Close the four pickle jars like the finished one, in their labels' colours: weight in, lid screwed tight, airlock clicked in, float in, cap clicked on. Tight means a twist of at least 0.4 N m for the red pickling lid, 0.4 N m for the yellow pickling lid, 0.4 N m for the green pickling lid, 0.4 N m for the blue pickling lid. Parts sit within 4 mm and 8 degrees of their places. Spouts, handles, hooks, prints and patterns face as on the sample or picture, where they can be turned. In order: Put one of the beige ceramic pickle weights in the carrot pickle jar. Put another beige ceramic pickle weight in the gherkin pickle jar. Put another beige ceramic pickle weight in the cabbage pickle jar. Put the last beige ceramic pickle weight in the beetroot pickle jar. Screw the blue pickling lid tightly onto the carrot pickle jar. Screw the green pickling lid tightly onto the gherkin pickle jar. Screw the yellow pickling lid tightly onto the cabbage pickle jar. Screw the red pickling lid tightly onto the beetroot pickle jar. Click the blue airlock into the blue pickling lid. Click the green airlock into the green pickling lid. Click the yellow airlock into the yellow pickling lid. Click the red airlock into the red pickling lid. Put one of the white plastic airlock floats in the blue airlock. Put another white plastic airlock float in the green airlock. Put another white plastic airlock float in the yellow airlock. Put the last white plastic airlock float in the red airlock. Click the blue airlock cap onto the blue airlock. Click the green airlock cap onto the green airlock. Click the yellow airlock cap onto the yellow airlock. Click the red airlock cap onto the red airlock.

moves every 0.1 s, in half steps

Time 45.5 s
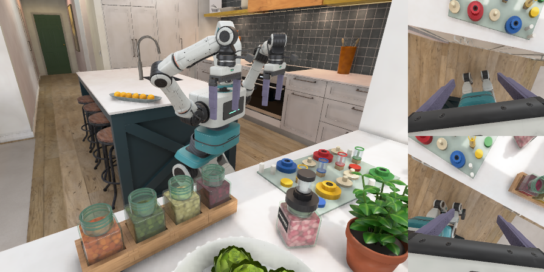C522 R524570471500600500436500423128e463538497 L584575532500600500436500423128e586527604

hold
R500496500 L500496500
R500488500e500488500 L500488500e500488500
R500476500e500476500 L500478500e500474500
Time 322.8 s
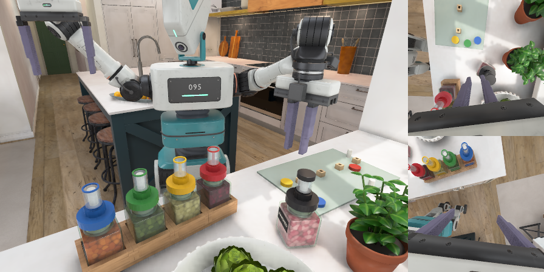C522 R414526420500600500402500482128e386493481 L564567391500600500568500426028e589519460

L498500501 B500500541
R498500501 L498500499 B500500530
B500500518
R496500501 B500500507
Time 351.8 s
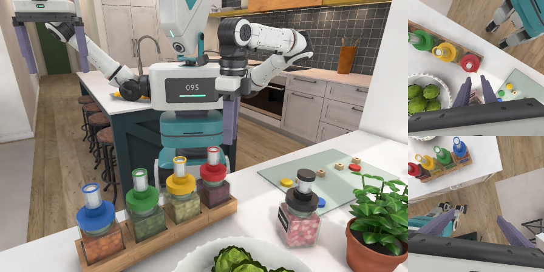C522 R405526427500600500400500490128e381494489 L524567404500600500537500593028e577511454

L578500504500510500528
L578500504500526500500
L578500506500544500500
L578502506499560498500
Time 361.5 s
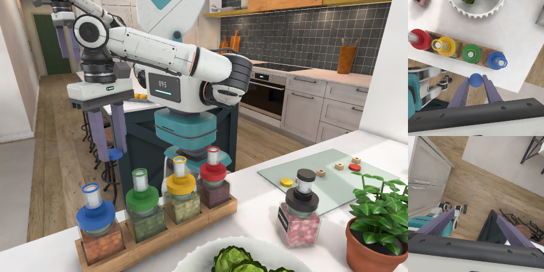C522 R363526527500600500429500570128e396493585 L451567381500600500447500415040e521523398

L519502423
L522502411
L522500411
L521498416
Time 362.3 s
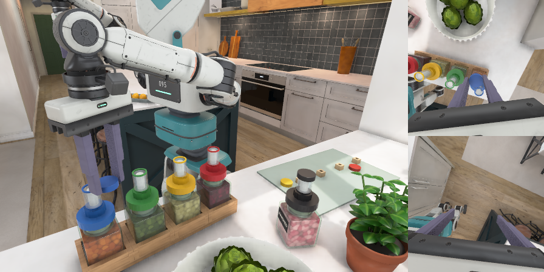C522 R363526527500600500429500570128e396493585 L459567352500600500447500415040e512524399

hold
hold
L479500514497500503500
L458502528493500504500
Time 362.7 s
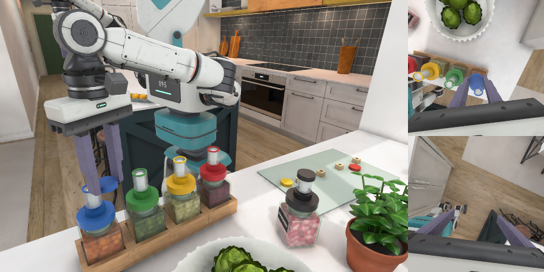C522 R363525527500600500429500570128e396493585 L457567353499600499447499415040e512524399

L448504537493500504500
L447508535493500506500
L464518522493500506500
L487526507495500505500
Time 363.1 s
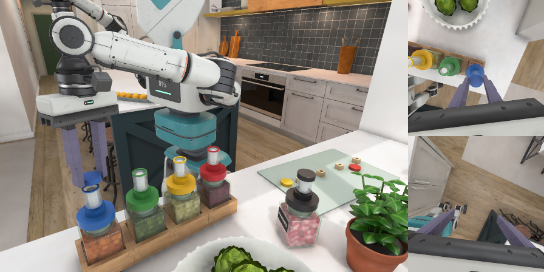C522 R363526527500600500429500570128e396493585 L447569359496600493447492416040e513525398

L498520501
L499510498
L497502497
L497500495
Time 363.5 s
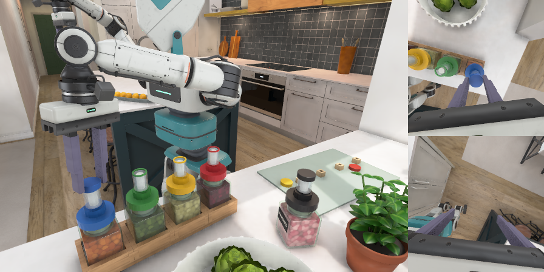C522 R363526527500600500429500570128e396493585 L446572359494600492447490416040e514526397

L499502496501500498500
L499504498505500497500
L500506500509500494500
L501506502513500493500
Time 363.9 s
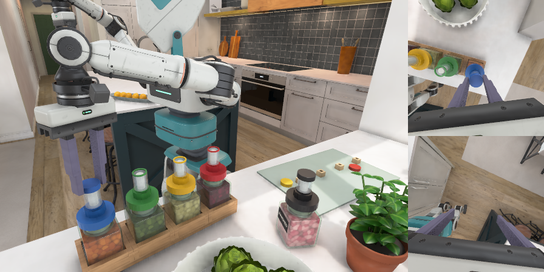C522 R363526527500600500429500570128e396493585 L446573359497600496447495415040e510526398

hold
hold
L500500500500500500500
hold
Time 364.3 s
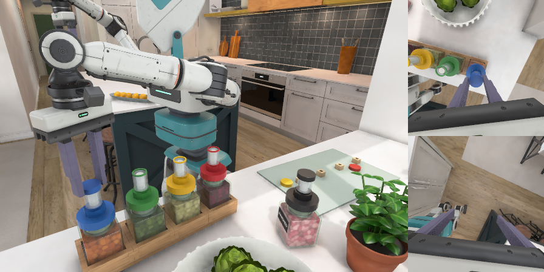C522 R363525527500600500429500570128e396493585 L446573359499600500447499415040e507527399

hold
L500506500
L500512500
L500514500
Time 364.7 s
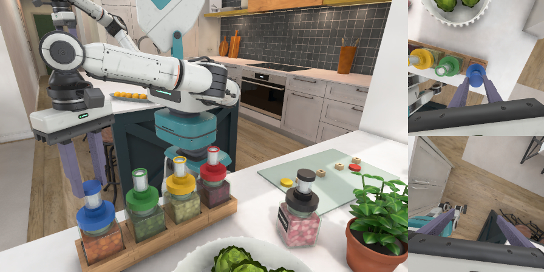C522 R363525527500600500429500570128e396493585 L446574359499600500447499415040e507527399

L500520500
L500526500
L498530501
hold
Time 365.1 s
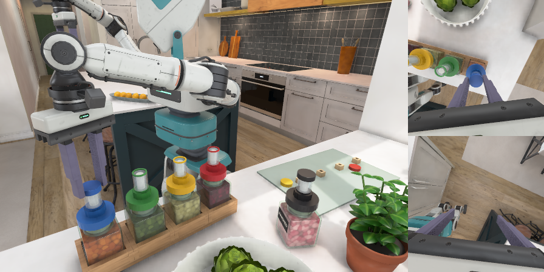C522 R363525528500600500429500570128e395493585 L446574359499600499447499415040e508527398

hold
hold
L498516501
L498504501501500498513
L498502501
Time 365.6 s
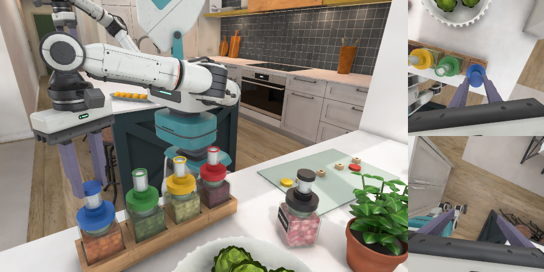C522 R363526527500600500429500570128e396493585 L446574359500600499447499415040e507527399

hold
hold
hold
L500500500
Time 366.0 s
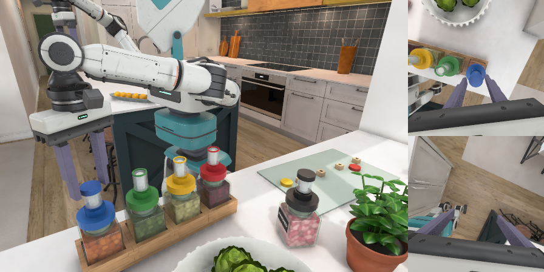C522 R363525527500600500429500570128e396493585 L446575359500600499447500415053e507527399

L502498499
L502486499
L500474500
L498468501
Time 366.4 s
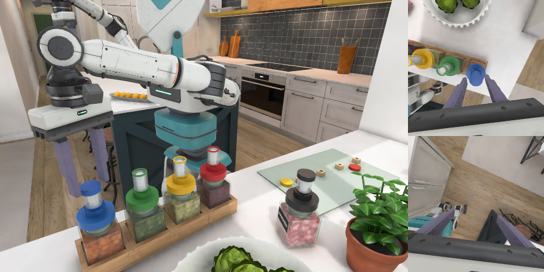C522 R363525527500600500429500570128e396493585 L446572359500600500447500415053e506526399

L500470500
L500482500
L500494500
hold
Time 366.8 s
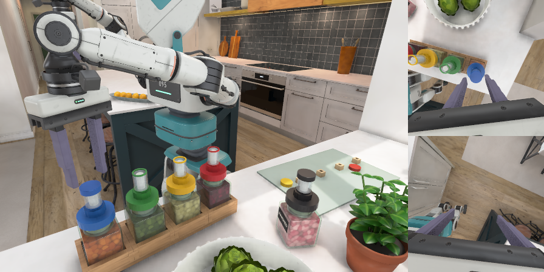C522 R363526527500600500429500570128e396493585 L446567359500600500447500415053e504524400

hold
B500500503
B500500512
B500500526
R501500498 B500500539
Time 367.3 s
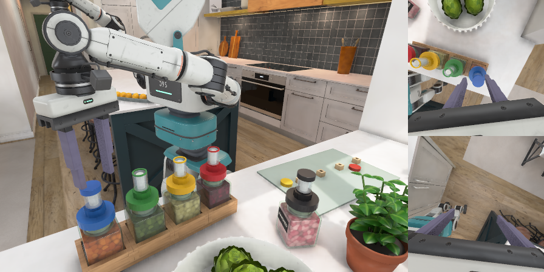C522 R363526523500600500426500567128e393493581 L453567357500600499451500413053e509524401

L503502497 B500500550
R501500498 L504500499 B500500559
R501500498 B500500566
L502500499 B500500571
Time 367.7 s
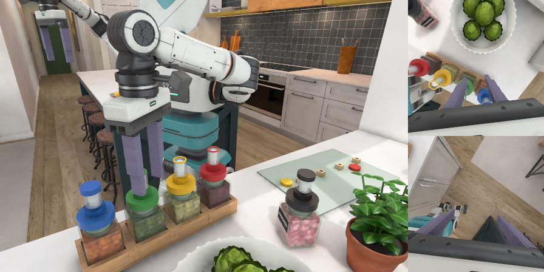C522 R365526500500600500415500553128e384493563 L483567353500600499467500406053e530524406

B500500573
B500500573
R500500500 B500500570
B500500565
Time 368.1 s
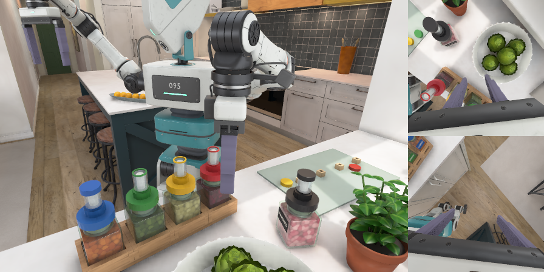C522 R372526475500600500407500536128e378493538 L516567355500600500486500401053e555524418

B500500557
R498500501 B500500547
L498500501 B500500536
R499500502 L496500501500500500500 B500500524
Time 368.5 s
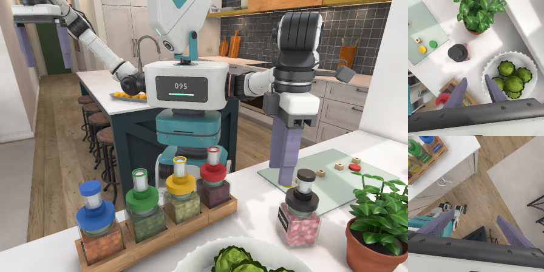C522 R382525455500600500402500518128e377493521 L545567362500600500504500400053e570524429

R499500502 B500500511
R497500503 L498500499
hold
L498500501
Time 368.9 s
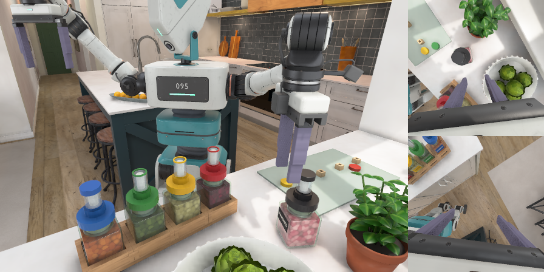C522 R383525453500600500401500517128e376493519 L548567363500600500506500400053e572524431

hold
R502500499
hold
hold
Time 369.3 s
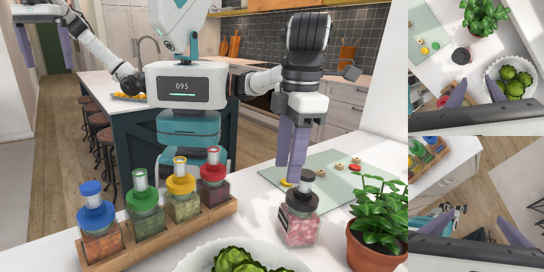C522 R383525453500600500401500517128e376493519 L548567363500600500506500400053e572524431

L517500526500504500503
L535500555500510500500
L549498576500514500500
L554500587500516500500e597500561
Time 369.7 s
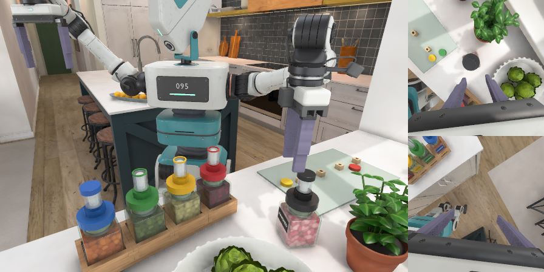C522 R383525453500600500401500517128e376493519 L556567376501600499498499400056e586525437

L555500591502518501500e591502569
L555500593502518501500e580514568
L555502591502520501500
L554508589502522501500
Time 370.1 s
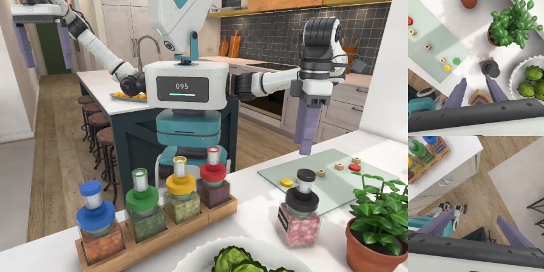C522 R383525453500600500401500517128e376493519 L568568395500600499483499401056e605528452

L553526583502522499500
L550550574502520499500
L539574556504520499500
L530592536504520499500
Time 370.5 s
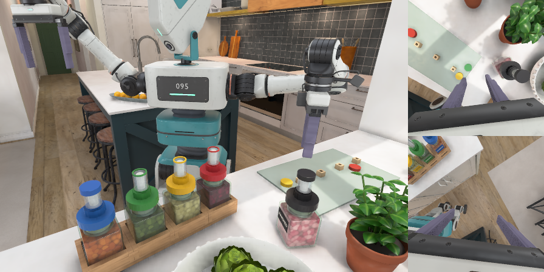C522 R383525453500600500401500517128e376493519 L578581409500600499468499405056e617539467

L523600525502518499500
L522602521501516502500
L522598521501514502500
L520592522500512500500
